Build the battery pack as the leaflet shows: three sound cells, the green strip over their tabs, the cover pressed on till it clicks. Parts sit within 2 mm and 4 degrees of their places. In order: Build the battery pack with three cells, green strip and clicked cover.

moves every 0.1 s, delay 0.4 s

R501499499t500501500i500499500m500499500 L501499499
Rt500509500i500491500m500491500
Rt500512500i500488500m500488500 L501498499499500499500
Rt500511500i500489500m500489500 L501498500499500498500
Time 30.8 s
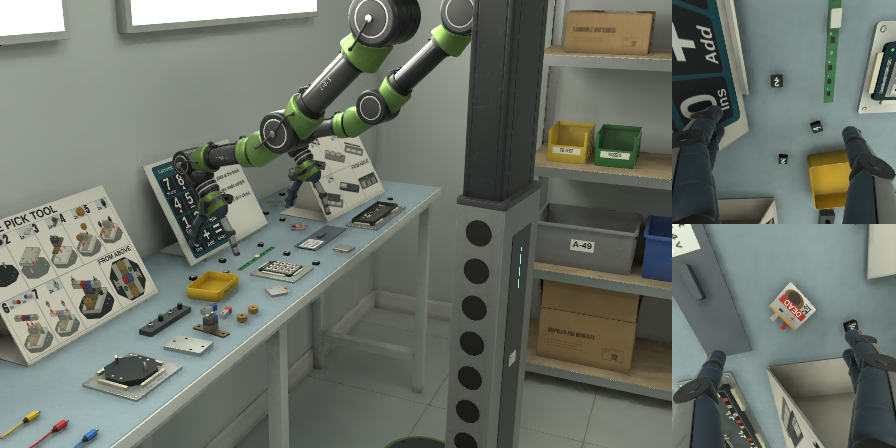C518 R477668823500600500416500554126t500425646i512574647m488574647e531582789 L418668730500600500584500446126t500575645i512426647m488426647e471582696

Rt500510499i500490499m500490499 L501498500498500497500
Rt500511500i500489500m500489500
Rt500511500i500489500m500489500 L500500500
Rt500512500i500488500m500488500 L498503501501500501500
Rt500511500i500489500m500489500 L497506502503500504500
Rt500511500i500489500m500489500 L497508502506500508500
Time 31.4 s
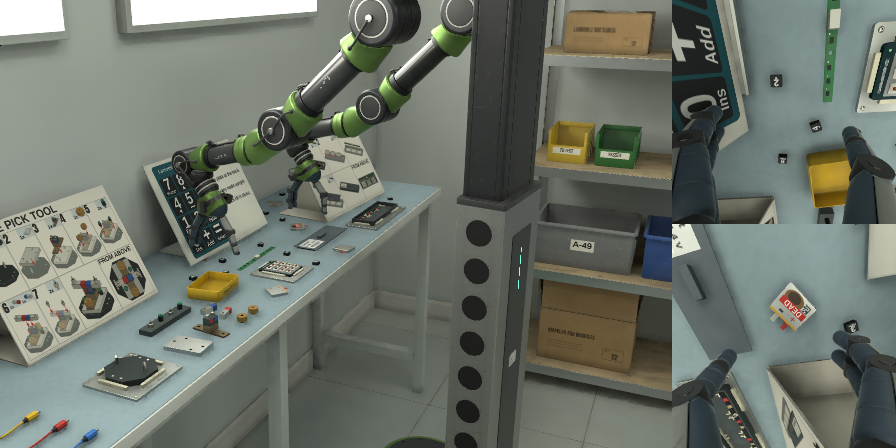C518 R477668823500600500416500554103t500439646i512559647m488559647e531581789 L418668730502600499584498446126t500575645i512426647m488426647e470580697

Rt500511500i500488500m500488500 L498509501508500512500
R500499499500500499500t500504500i500497500m500497500 L500505500510501514500m500489496
R500498499500500498500t500515497i500489498m500489498 L503498498511501515500i500497499m500487495
R497496498501500497500t500504499i500497499m500497499 L507489495511500516500i500496499m500485494
R494494495502501496500t500514497i500489498m500489498 L511483491511498516500i500498499m500486494
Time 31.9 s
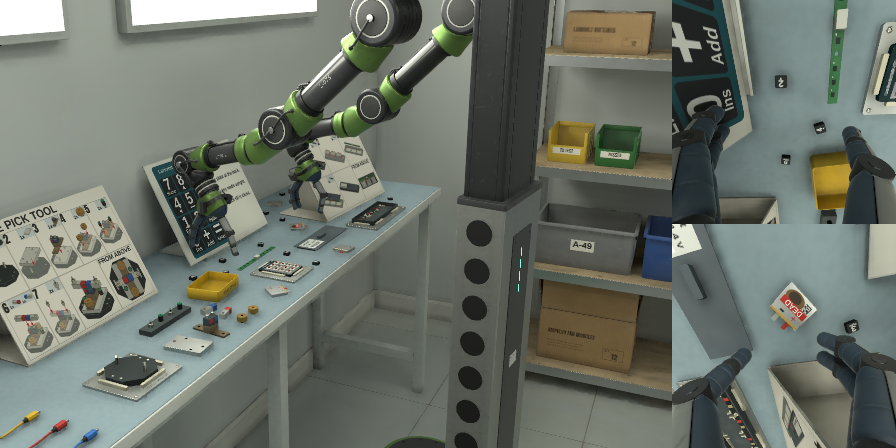C518 R478668823500600500416500554069t500456646i512542647m488542647e531581789 L417668731497600501584503446126t500575645i512428647m488431648e471582696

R488492488503503497500t500496501i500501501m500501501 L513479488511494515500i500500499m500497499
R482492480504505498500 L512477485511490513500i500501500m500505502
R474492469505508500500 L509477483511484510500m500507503
R467493460505510502500 L504479481511480507500m500506502
R464495450505512504500i500501500m500501500 L500483480510475504500
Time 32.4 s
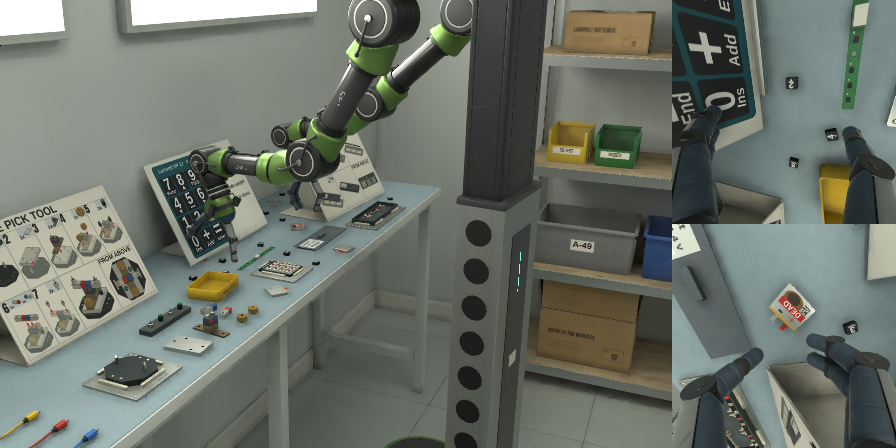C518 R476667823503600501416502554045t500470644i512531646m488531646e528579789 L417667731475596516581529449126t500575645i512425646m488419644e490598684

R464496443504512505500 L497486478510472501500
R469497437503512504500 L496488477509469498500
R474498433501511502500 L496489475509469497500
R480499430500510501500 L496490474508468495500
R485499429499509500500 L497491474508469494500
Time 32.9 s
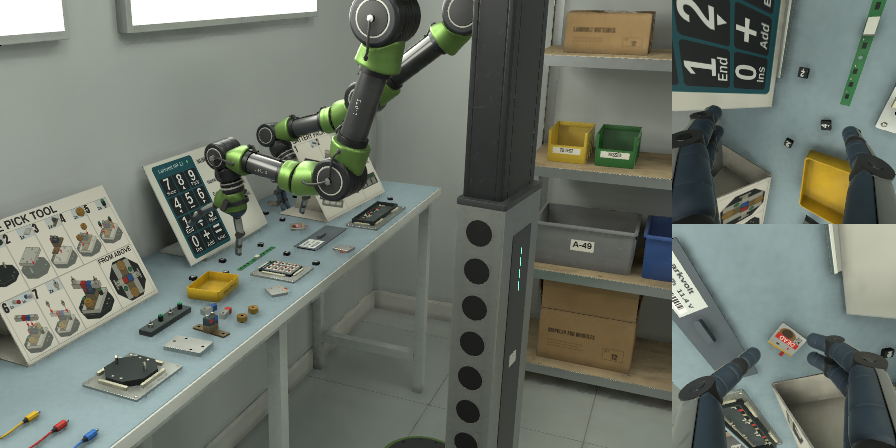C518 R464665810504600507423498564051t500465645i512533647m488533647e521575783 L420658724457588522584547474126t500575645i512426646m488426646e504605673

R490499429499508499500 L497491473507469493500
R495499429498507499500 L497491472506469492500
R500499428498507499500 L497490471506469491500
R503499428498506499500 L498490471506469490500
R506498428498505500500 L498490470506469489500
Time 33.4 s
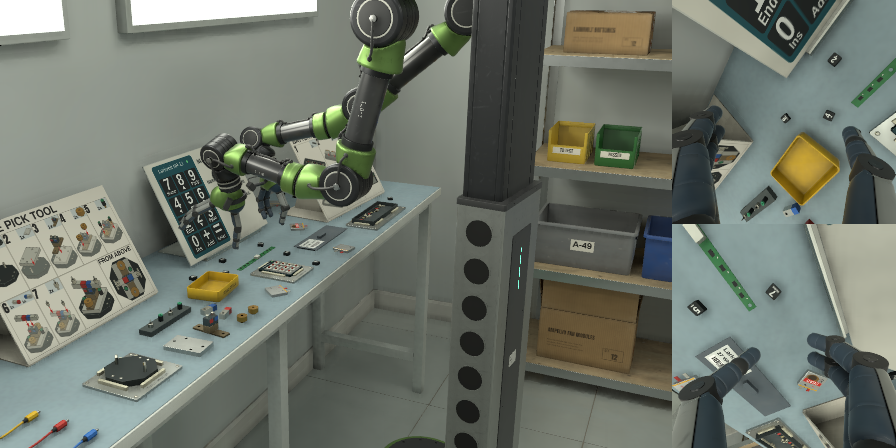C518 R453664785502599510433494574052t500465645i512533647m488533647e519578770 L418654714453587513588545516126t500575645i512426646m488426646e507606669

R508498428498504500500 L498490470506469489500
R510499428498504501500 L498490469505470489500
R510499429498505501500 L499490469505470488500
R512499429498505502500 L499489469505470488500
R512498429498505502500 L499488468505470487500
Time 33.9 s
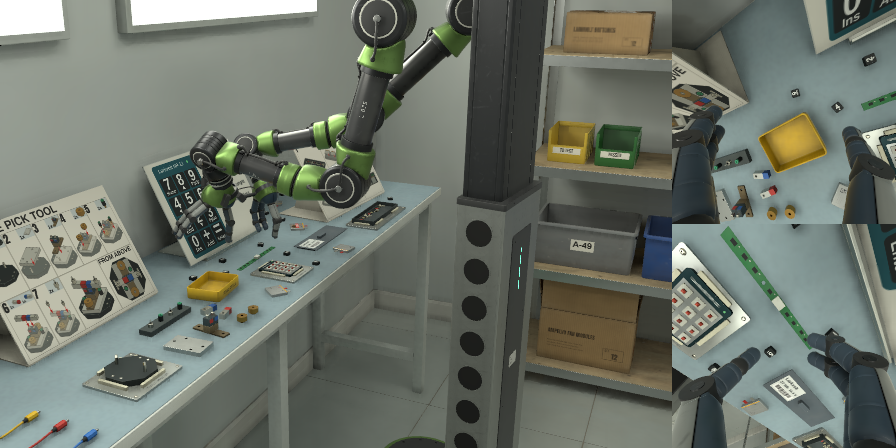C518 R452664752505600508442497581052t500465645i512533647m488533647e522583757 L416650701463593501574528561126t500575645i512426646m488426646e506606666

R514499430497505503500 L499488468505471488500
R514500431497506503500 L499489469505472488500
R514502436497506503500 L500491473504476489500
R513505442497505502500 L500491478504480491500
R511507453497504502500 L501493483503485493500
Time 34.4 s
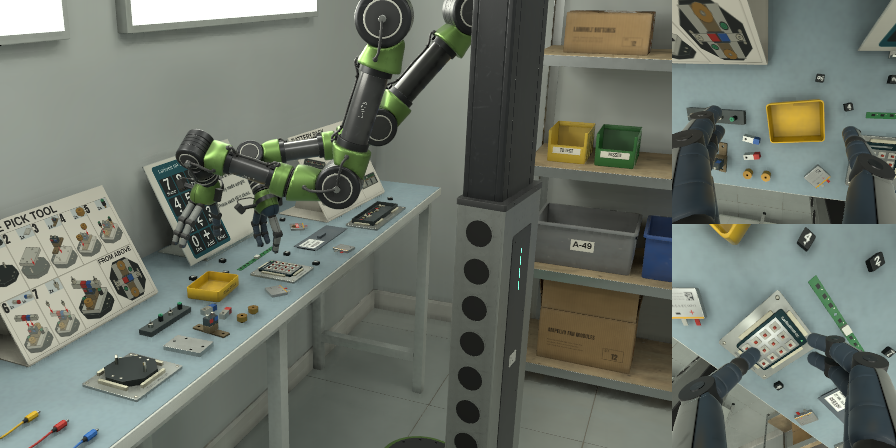C518 R456664721504600506447497585052t500465645i512533647m488533647e528588745 L415646687481598496543512590126t500575645i512426646m488426646e503606663

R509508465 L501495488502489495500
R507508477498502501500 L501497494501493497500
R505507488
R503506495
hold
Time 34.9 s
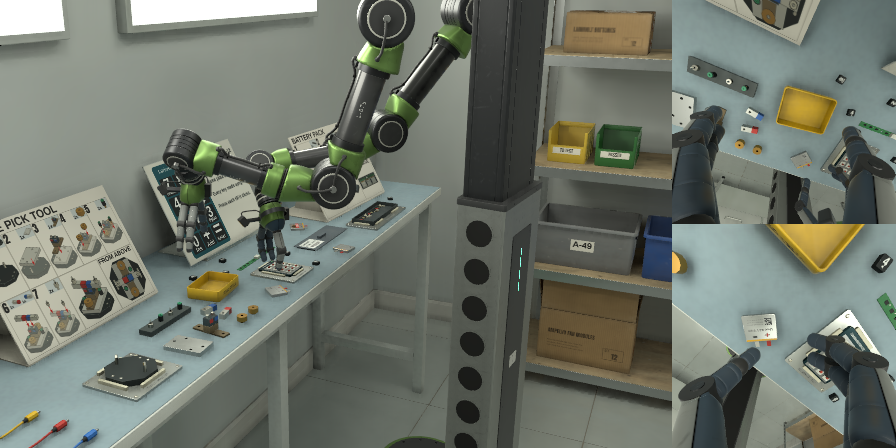C518 R461665694501600502454499589052t500465645i512533647m488533647e532590735 L415643676498600499511501599126t500575645i512426646m488426646e499605660

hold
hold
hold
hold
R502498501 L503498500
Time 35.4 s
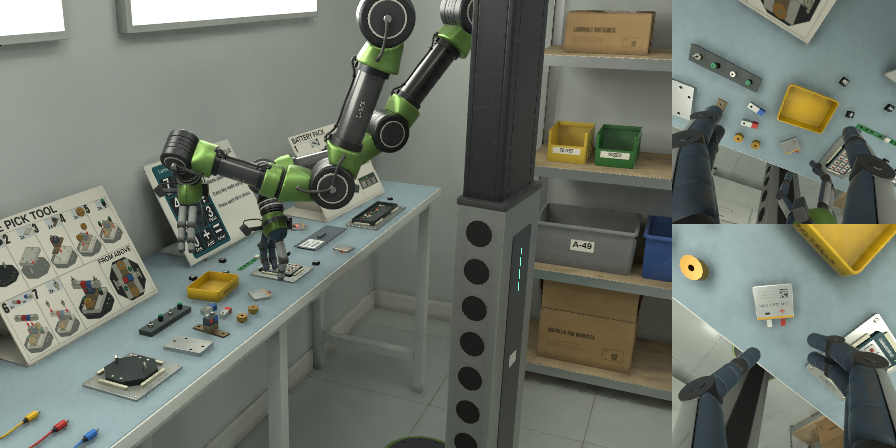C518 R462669688500600501456500590052t500465645i512533647m488533647e533589733 L415642674500600500504500600126t500575645i512426646m488426646e499605659

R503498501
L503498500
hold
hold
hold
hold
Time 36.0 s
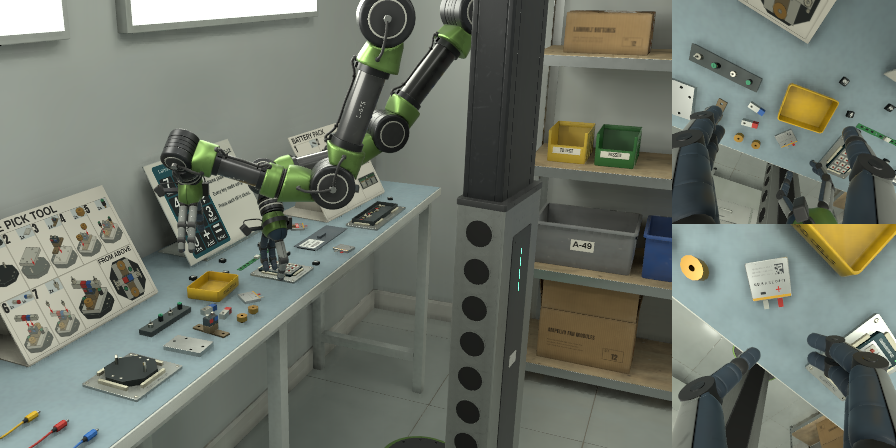C518 R462669688500600500456500590052t500465645i512533647m488533647e533589733 L415642674500600500505500600126t500575645i512426646m488426646e499605659

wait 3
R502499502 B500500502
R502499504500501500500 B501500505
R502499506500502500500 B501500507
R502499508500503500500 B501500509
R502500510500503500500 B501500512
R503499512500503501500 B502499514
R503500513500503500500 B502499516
